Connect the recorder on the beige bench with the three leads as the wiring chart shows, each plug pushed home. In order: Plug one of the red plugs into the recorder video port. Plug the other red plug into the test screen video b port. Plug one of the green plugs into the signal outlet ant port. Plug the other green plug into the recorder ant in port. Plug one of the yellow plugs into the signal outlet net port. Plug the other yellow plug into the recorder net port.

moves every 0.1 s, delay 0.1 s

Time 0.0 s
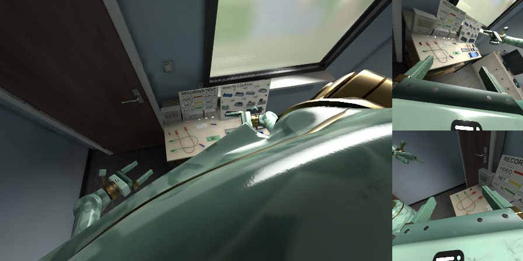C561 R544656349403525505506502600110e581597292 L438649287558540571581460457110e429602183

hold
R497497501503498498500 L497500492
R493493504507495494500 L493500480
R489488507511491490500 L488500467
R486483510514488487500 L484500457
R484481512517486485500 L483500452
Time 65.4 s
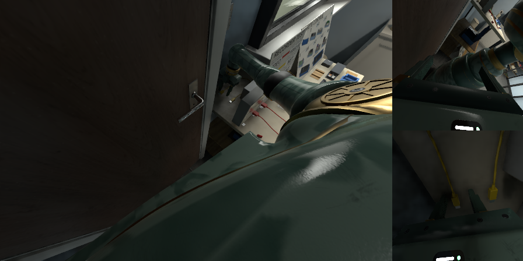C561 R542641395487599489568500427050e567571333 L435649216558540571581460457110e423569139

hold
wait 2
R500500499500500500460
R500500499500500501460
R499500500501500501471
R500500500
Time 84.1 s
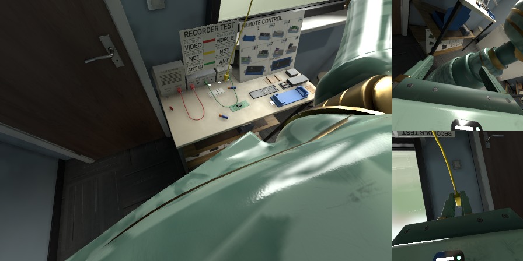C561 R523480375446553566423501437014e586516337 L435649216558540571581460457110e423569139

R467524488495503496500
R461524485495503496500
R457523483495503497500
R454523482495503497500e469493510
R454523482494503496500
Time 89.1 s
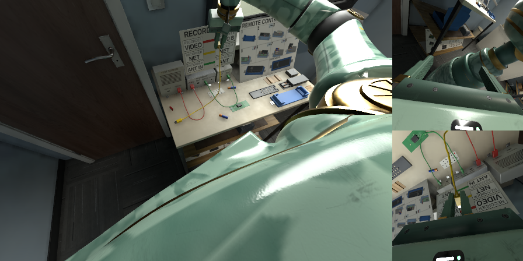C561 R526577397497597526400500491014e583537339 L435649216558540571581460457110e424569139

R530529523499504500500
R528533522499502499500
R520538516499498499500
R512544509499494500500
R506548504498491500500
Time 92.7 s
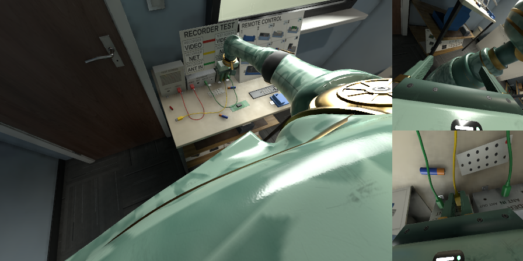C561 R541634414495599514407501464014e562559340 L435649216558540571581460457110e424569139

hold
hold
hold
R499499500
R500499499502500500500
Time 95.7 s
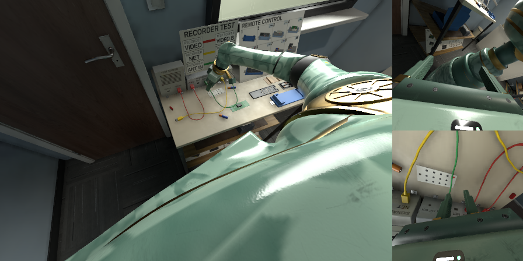C561 R517627387475596511449496414029e583559333 L435649216558540571581460457110e423569139

R465502462502472504500
R465502462501472504500
R465502461501471505500
R466502462502472505500
R467503463502473504500
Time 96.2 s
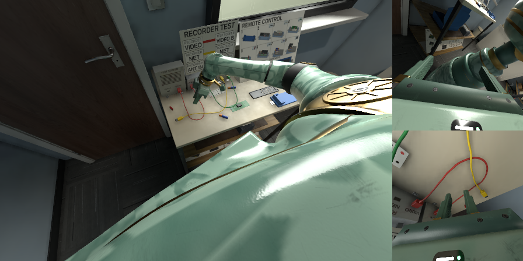C561 R497628366464593497503498400029e578564333 L435649216558540571581460457110e424569139

R469507466501475504500
R474512471500479504500
R482514479499485502500
R489511487499491501500
R495506494500495501500
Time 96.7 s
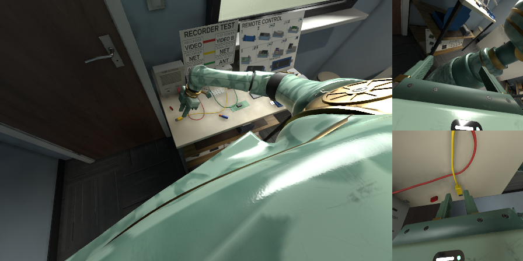C561 R482634349463591482544500410029e568571332 L435649216558540571581460457110e424569139

R498502497
hold
hold
hold
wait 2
R500502501
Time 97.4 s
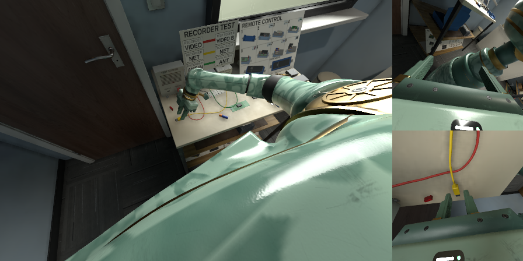C561 R480635348463591480548501412029e567572332 L435649216558540571581460457110e423569139

R499504501500501500500
R498504500500502500500
R498504500
R498505500500501500500
R498505500500501500500
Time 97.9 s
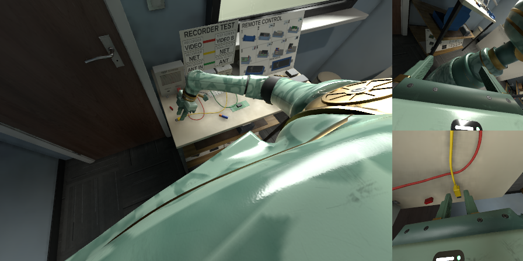C561 R479637348463591481546501411029e566573331 L435649216558540571581460457110e423569139

R499504500500501500500
R500504500500501500500
R500504500
R500504500
R500504500
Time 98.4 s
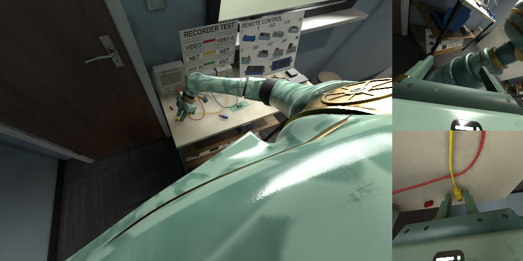C561 R479640348462591482545501411029e565574331 L435649216558540571581460457110e424569139

R500503499
R500503499
R500504500
R500500500
hold
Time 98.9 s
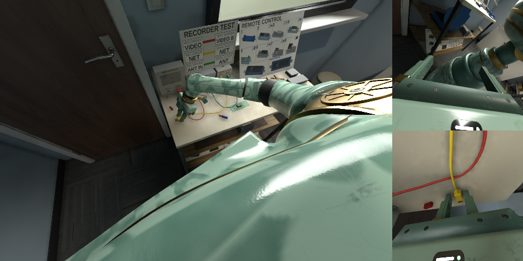C561 R479641348462591481545501411029e564575331 L435649216558540571581460457110e423569139

hold
hold
hold
hold
R500500500500500500471
hold
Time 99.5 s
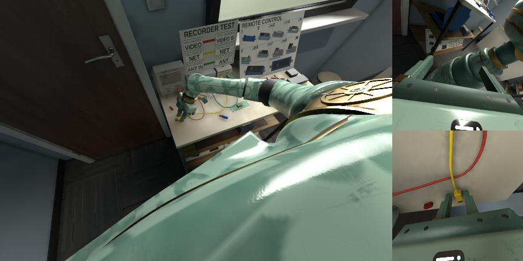C561 R479641348462591481545500411029e564575330 L435649216558540571581460457110e424569139

hold
hold
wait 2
R501487501500505500500
R502472503500510500500
R503460506500513500500
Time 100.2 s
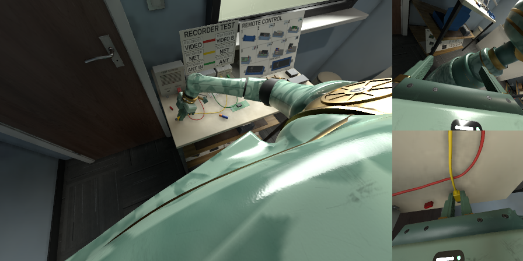C561 R479639348462591483542501409014e566574331 L435649216558540571581460457110e424569139

R504453508500517500500
R507451512499520500500
R511453517499523500500
R517457526499527500500
R521463532500529500500
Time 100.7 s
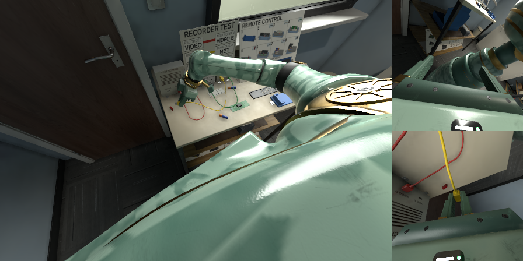C561 R482614354458591497508501400014e575563335 L435649216558540571581460457110e424569139

R524470535500530500500
R524479536500530500500
R524499535500530500500
R523519533500530500500
R521534530500528500500
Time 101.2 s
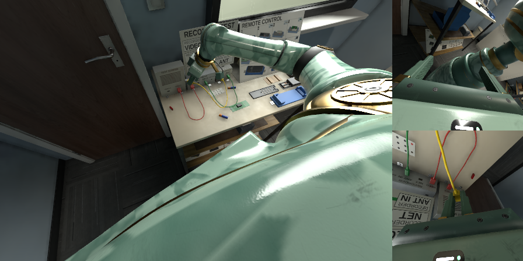C561 R495601373463591520453501412014e582554335 L435649216558540571581460457110e424569139

R519542527500526500500
R519544525501525500500
R518544525501524500500
R513539525500522500500
R507532524500518500500
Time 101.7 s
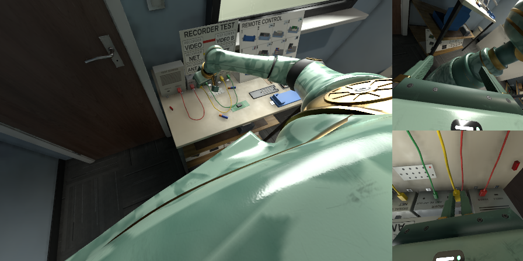C561 R506623389477591536416500446014e580562333 L435649216558540571581460457110e423569139

R501523519501512499500
R497513513501507499500
R497505506501503500500
hold
R500500499500500500500
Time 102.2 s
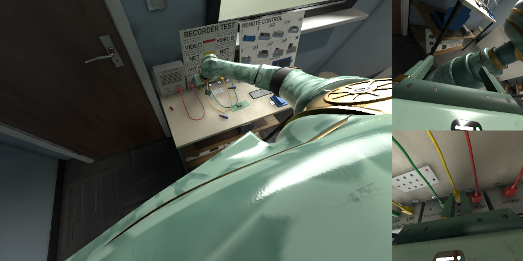C561 R507633398486591540407501464014e572567333 L435649216558540571581460457110e424569139

hold
hold
R500500500
R499500501
R499500503
R499500504
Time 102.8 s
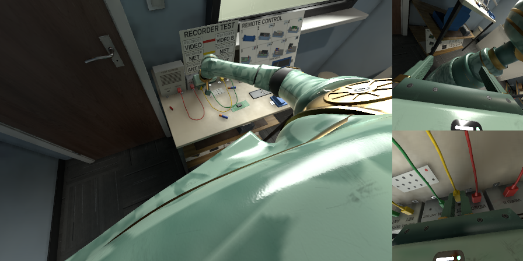C561 R507634398486591540407501464014e571567333 L435649216558540571581460457110e423569139

R499500504
R498499505
R498499505
R498500505
R498500505
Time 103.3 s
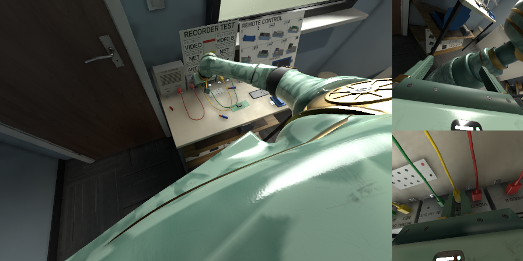C561 R506634401486591540407501464014e569568334 L435649216558540571581460457110e424569139

R498500505
R498500506
R497500507
R497500507
R497500509
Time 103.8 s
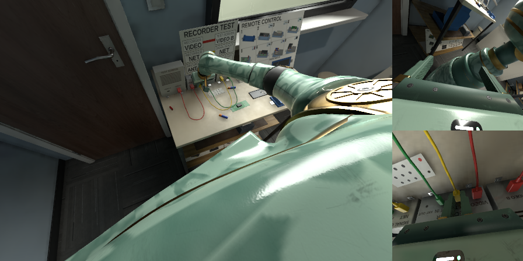C561 R505634403486591539407501464014e566568335 L435649216558540571581460457110e423569139

R496500510
R496500509
R496500510
R496500511
R499501502501500500500
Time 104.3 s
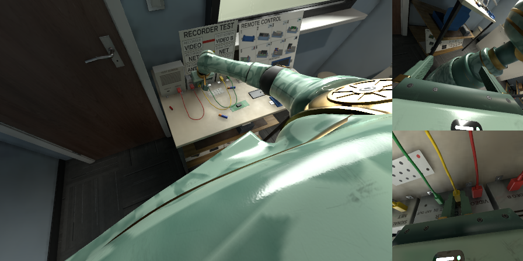C561 R505634405487592538407501464014e563568336 L434649217558540571581460457110e423569140

hold
R499501502501500501500
hold
hold
hold
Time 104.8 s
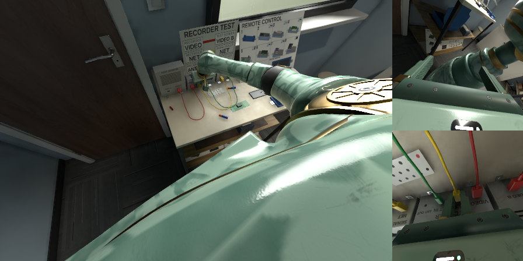C561 R505634404487591539406501465014e565568336 L435649216558540571581460457110e423569139

R499500500501500501500
R500500498
hold
hold
R500500498500500500512
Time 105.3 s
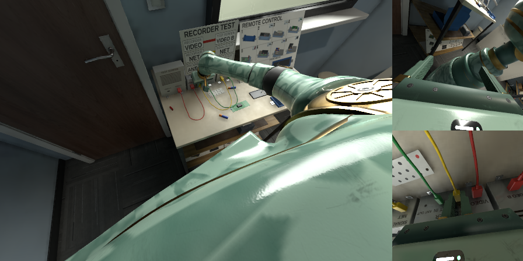C561 R505634403486591540406501465014e566568335 L435649216558540571581460457110e423569139

hold
hold
hold
R500498499
R502489495
R504479490
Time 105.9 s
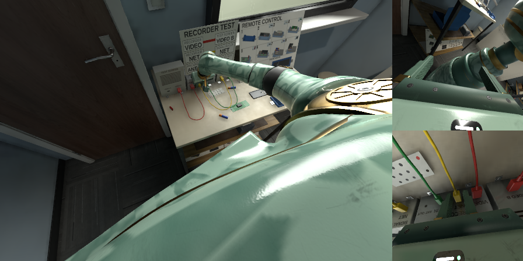C561 R505633403486591540406501465026e566568335 L435649216558540571581460457110e424569139

R508473485501499500500
R510469480501499501500
R512467476501500501500
R513467474501500501540
R513468473502500501540
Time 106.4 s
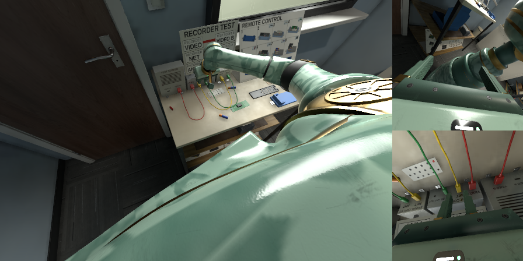C561 R509618394485590542407501464026e579561334 L435649216558540571581460457110e423569139

R513469474502500501540
R512472477501500501535
R510477480501500501500
R507483486
R504490492
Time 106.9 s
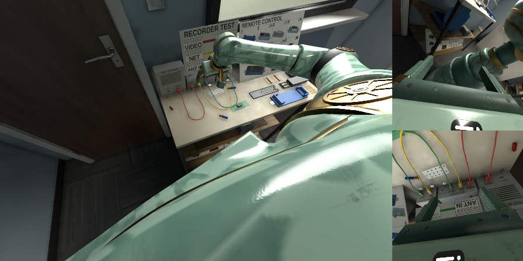C561 R516602381483587545407500464101e593551330 L435649216558540571581460457110e423569139

R502495497
hold
hold
hold
hold
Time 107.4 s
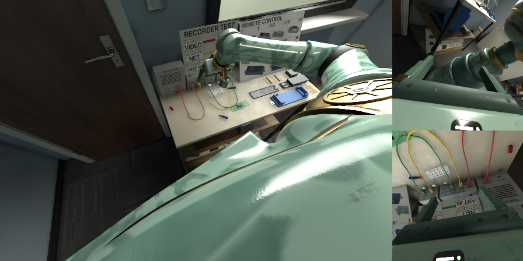C561 R517600379483588545407500464101e595549329 L435649216558540571581460457110e424569139

hold
hold
hold
hold
hold
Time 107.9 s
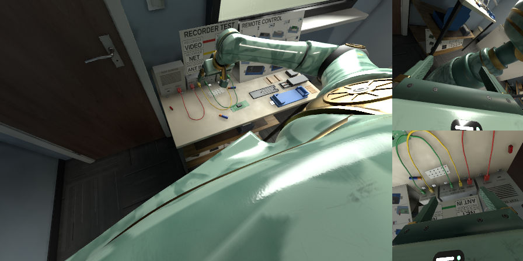C561 R517600379483588545407500464101e595549329 L435649216558540571581460457110e423569139

done
